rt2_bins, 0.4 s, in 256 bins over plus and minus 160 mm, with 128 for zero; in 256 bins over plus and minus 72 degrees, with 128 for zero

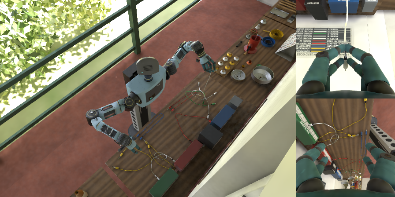R 298 -408 1136, 4 26 -96, -98 17 0, 89, tips 19 -53 131, 19 52 131, -19 52 131, -19 -52 131. L 358 387 1320, 78 0 -62, 0 100 0, 0, tips 19 3 132, 19 -7 132, -19 -10 131, -19 10 131. Base. Camera 775 -660 2594, -40 35 -85, 71 70 -5

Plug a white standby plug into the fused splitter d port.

0 128 128 128 128 128 128 52 128 128 128 128 128 128 128 128 128 128 128 128 131 122 196 128 104 128 255 128 128 128 128 128 128 128 128 128 128 128 128 128 128 128
